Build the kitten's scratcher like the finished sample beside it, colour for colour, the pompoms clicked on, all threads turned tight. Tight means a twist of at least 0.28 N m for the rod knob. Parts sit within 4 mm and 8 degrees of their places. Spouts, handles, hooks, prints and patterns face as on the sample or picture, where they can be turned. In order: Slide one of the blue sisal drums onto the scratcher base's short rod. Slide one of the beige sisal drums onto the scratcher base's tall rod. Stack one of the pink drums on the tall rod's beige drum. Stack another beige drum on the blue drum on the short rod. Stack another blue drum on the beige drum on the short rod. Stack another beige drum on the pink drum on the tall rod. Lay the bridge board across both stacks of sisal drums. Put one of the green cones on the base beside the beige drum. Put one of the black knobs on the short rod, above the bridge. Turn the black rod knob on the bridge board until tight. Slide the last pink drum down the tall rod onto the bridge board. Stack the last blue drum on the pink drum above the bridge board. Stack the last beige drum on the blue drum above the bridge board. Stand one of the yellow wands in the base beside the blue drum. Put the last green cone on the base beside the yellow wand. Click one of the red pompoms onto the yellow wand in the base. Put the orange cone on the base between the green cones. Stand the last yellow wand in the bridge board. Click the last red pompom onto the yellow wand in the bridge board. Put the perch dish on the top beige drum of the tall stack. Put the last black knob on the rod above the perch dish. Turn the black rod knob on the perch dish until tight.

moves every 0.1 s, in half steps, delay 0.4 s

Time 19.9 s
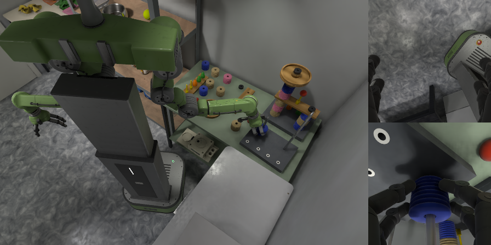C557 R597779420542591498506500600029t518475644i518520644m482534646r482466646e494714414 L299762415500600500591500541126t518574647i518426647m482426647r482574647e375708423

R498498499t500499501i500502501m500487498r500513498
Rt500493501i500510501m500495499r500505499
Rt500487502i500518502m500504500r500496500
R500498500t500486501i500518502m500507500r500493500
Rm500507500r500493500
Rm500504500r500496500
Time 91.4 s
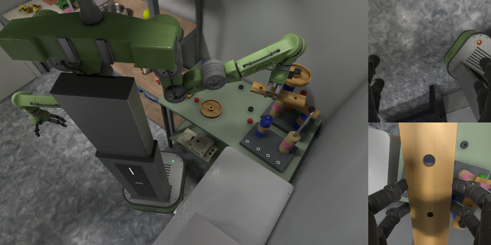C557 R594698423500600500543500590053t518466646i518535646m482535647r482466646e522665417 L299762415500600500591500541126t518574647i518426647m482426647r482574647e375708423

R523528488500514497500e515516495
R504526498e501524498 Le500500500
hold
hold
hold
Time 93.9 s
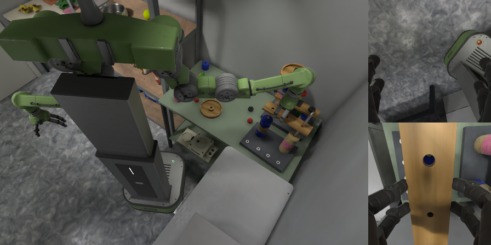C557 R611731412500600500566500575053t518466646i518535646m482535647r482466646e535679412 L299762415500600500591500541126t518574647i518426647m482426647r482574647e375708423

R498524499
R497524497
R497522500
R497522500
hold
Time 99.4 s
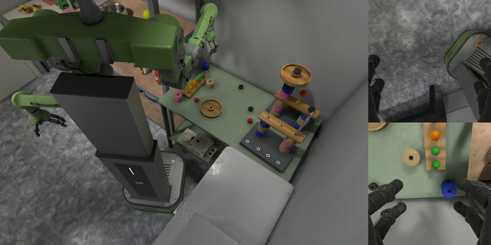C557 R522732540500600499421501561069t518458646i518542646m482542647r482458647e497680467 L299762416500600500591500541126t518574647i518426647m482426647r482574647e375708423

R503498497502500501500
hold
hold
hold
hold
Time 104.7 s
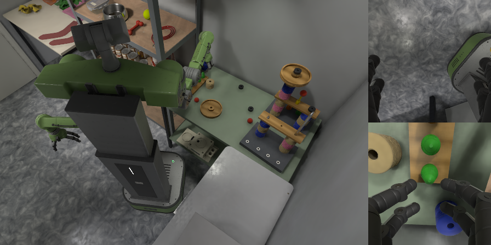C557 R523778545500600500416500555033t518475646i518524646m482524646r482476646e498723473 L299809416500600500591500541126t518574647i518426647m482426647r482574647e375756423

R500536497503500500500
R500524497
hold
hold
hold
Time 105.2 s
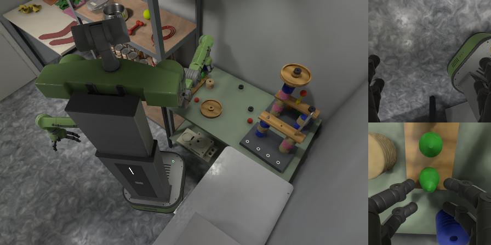C557 R523786546500600500416500555036t518474647i518526647m482526647r482474647e498727473 L299809416500600500591500541126t518574647i518426647m482426647r482574647e375756423

R501500498t500505500i500494500m500494500r500506500
R501502498t500511500i500489500m500489500r500511500
Rt500512500i500488500m500488500r500512500
R498502499t500502499i500495498m500495498r500505498
Rt500508495i500484493m500489494r500511494
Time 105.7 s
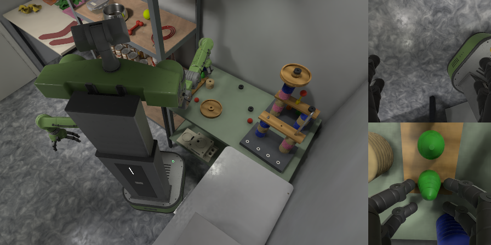C557 R523789546500600501416500555036t518474646i518526647m482526647r482474647e497729472 L299809416500600500591500541126t518574647i518426647m482426647r482574647e375756423

Rt500515492i500475488m500482490r500518490
Rt500518492i500475489m500483491r500517491
Rt500519493i500474489m500488495r500512495
R500496497
R501476496
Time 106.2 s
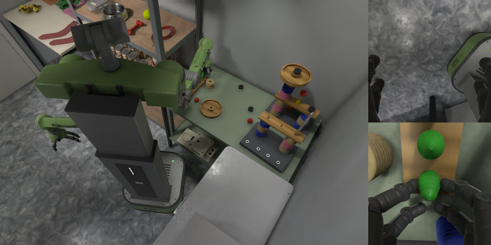C557 R523790546500600501416500555025t518479646i518520646m482510643r482490643e497729472 L299809416500600500591500541126t518574647i518426647m482426647r482574647e375756423

R504452493
R512434471500502500500
R523430443
R535438422500502500500
R544452409500502500500
R546474400500502497500
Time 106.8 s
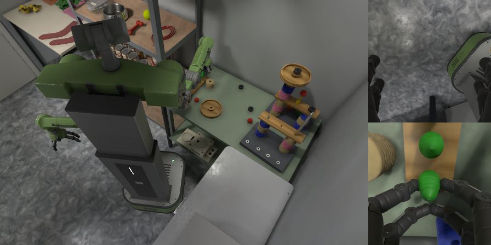C557 R523785545500600501416500555024t518480646i518520646m482506642r482494642e497728472 L299809416500600500591500541126t518574647i518426647m482426647r482574647e375756423

R547490396e498508425 Le500502500
R546502394498500496500e493510425 Le500504500
R545504391498500496500e491510427 Le500504500
R544504393498500493500
R544498393498500493500
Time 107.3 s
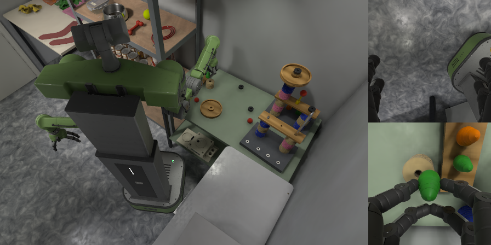C557 R532772526501600502417500556024t518480646i518520646m482506642r482494642e498728458 L299809416500600500591500541126t518574647i518426647m482426647r482574647e375756423

R543494392497500495500
R541490390498500496500e489514446
R538488391e489518451 Le500496500
R537486389497500500500e494514458
R537484389496500502500e494504464
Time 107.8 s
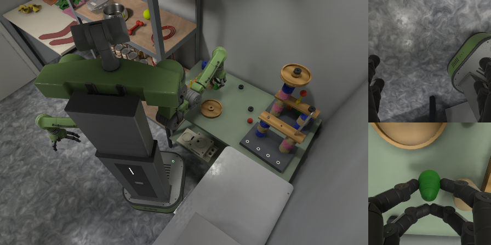C557 R543772500506600503417503556024t518480646i518520646m482506642r482494642e496732439 L299809416500600500591500541126t518574647i518426647m482426647r482574647e375756423

R534490390496502505500e496502468
R530490400499514504500e499500473
R527494410499528504500
R526498417499536504500
R525498421499538504500
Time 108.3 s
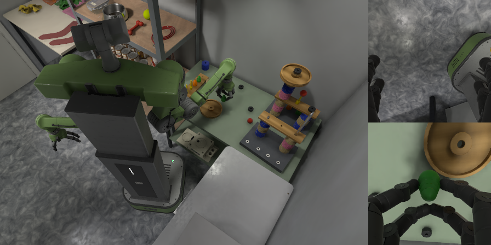C557 R553769472507600502417505556024t518480646i518520646m482506642r482494642e493735426 L299809416500600500591500541126t518574647i518426647m482426647r482574647e375756423

R525498424497540503500
R524498426497540503500
R524500426499538502500
R526500427499538502500
R527498428499538502500
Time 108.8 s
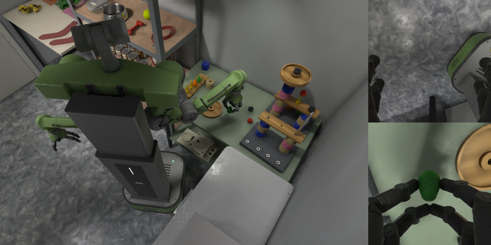C557 R560768450504600502432501573024t518480646i518520646m482506642r482494642e493734420 L299809415500600500591500541126t518574647i518426647m482426647r482574647e375756423

R529496430499540502500
R529496430499540502500
R529496430500538500500
R529494430500538500500
R529494430498538499500
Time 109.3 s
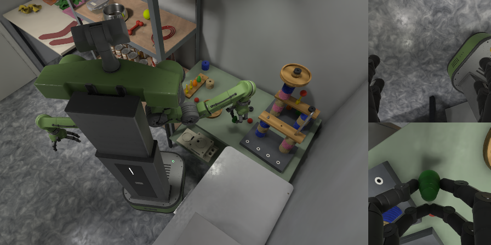C557 R567767431502600500461501592024t518480646i518520646m482506642r482494642e496733417 L299809415500600500591500541126t518574647i518426647m482426647r482574647e375756423

R530492431498538499500
R530492431498538499500
R533490431498538499500
R533490431498540499500e535482477 Le500502500
R536490431498540499500e536478473
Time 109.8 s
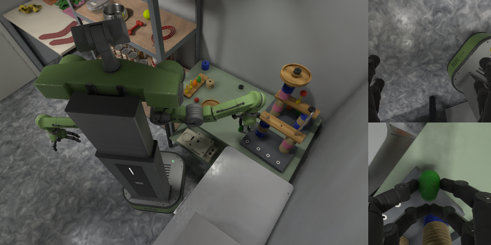C557 R574766413501600500495500600024t518480646i518520646m482506642r482494642e503732413 L299809415500600500591500541126t518574647i518426647m482426647r482574647e375756423

R537492429498538499500e536476473 Le500502500
R538492428498538499500e540480469
R541492427500540497500e540478469 Le502494501
R544492427500540497500e546484465
R547496430498538496500e548488465
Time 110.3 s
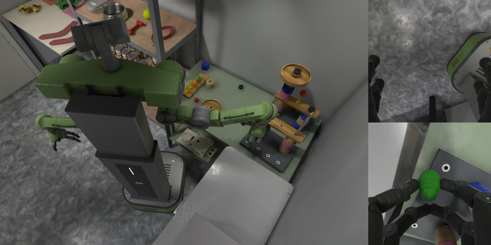C557 R583764395501600499530500596024t518480646i518520646m482506642r482494642e512729407 L299809415500600500591500541126t518574647i518426647m482426647r482574647e375756423

R552504436498538499500e554496465 Le500500500
R561506447500538497500e561494465 Le500492500
R575516467501538498500
R585528486500538500500
R585532502500536500500
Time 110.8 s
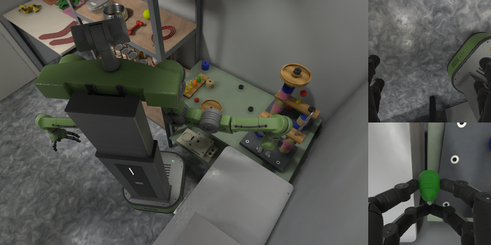C557 R594763376501600499560500580024t518480646i518520646m482506642r482494642e523723398 L299809415500600500591500541126t518574647i518426647m482426647r482574647e375757423

R574534508500532497500
R550534509500524497500
R526532506500514497500
R509520505500506497500
R502508504
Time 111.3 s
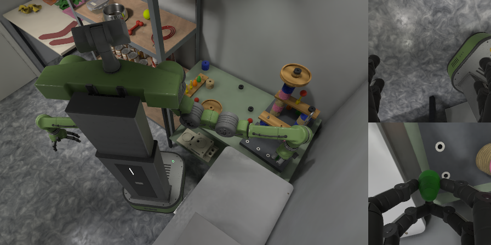C557 R613768368499600500583501555024t518480646i518520646m482506642r482494642e542720392 L299809415500600500591500541126t518574647i518426647m482426647r482574647e375756423

hold
hold
hold
hold
R496498502
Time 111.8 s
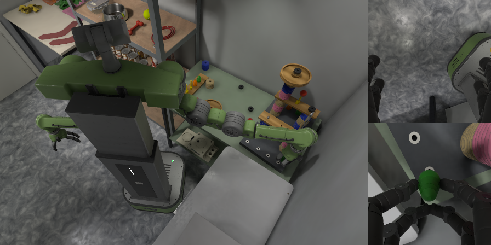C557 R621775369500600500590500544024t518480646i518520646m482506642r482494642e547718391 L299809415500600500591500541126t518574647i518426647m482426647r482574647e375756423

R495496503
hold
hold
hold
R500518500498500499500
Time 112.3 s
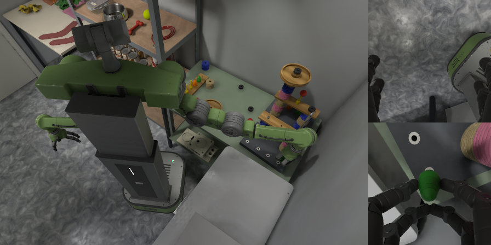C557 R620775370500600500590500545024t518480646i518520646m482506642r482494642e547719392 L299809415500600500591500541126t518574647i518426647m482426647r482574647e375756423

R500536500
R500542500497500500500
R500532500
R499522502498500499500
R499514502
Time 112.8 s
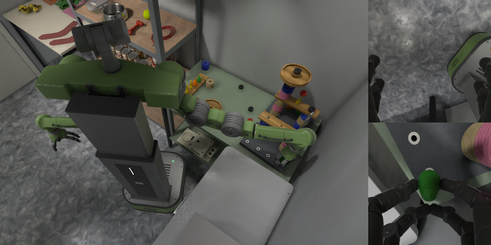C557 R620777370500600499590500544024t518480646i518520646m482506642r482494642e547720392 L299809415500600500591500541126t518574647i518426647m482426647r482574647e375756423

R497506500498500499500
R497502500
hold
hold
R499502502502500501500t500523490i500469486m500484491r500516491
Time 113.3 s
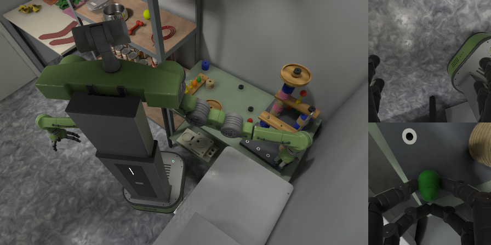C557 R621784369501600498590500545024t518480646i518520646m482506642r482494642e546723392 L299809415500600500591500541126t518574647i518426647m482426647r482574647e375756423

R499506502503500500500t500533482i500456473m500471480r500529480
R498510499503500500500t500536479i500452469m500468476r500532476
R497512500503500500500t500537478i500451467m500467475r500533475
R499512502t500536479
R499514502
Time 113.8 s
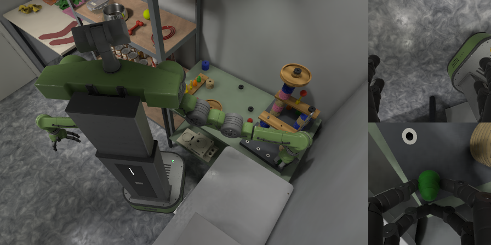C557 R621785369500600498590501545024t518480646i518520646m482505641r482495641e546723392 L299809415500600500591500541126t518574647i518426647m482426647r482574647e375756423

R499514502
R499516502
hold
hold
hold
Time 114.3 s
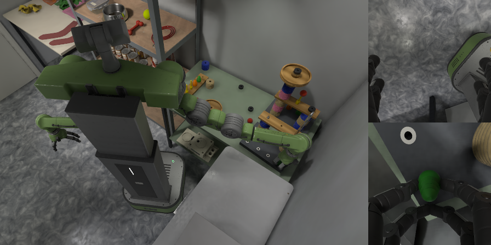C557 R621787369500600500590500545023t518481645i518520646m482505641r482495641e547723392 L299809415500600500591500541126t518574647i518426647m482426647r482574647e375756423

R499508502
R499500502
R499498502
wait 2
R499498502t500528486i500460478m500474483r500526483
R499496502t500510496i500485495m500490495r500510495
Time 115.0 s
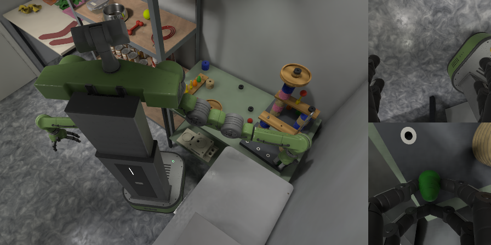C557 R621787369500600500590500545023t518481645i518520646m482505641r482495641e547723391 L299809415500600500591500541126t518574647i518426647m482426647r482574647e375756423

Rt500499500i500500501m500500501r500500501
R499496502t500499500i500501500m500501500r500499500
Rt500499500i500501500m500501500r500499500
Rt500499499i500501499m500501499r500499499
Rt500495500i500505500m500507501r500493501
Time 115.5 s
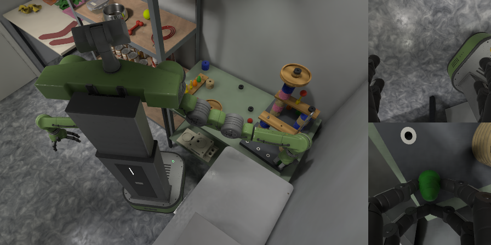C557 R621787369500600500590500545024t518481645i518520646m482505642r482495642e547723392 L299809415500600500591500541126t518574647i518426647m482426647r482574647e375756423

Rt500494501i500506500m500514503r500486503
Rt500496501i500503500m500515503r500485503
R499494502i500501500m500512503r500488503
R499478502t500499500i500501500m500509502r500491502
R497460500
R496436499
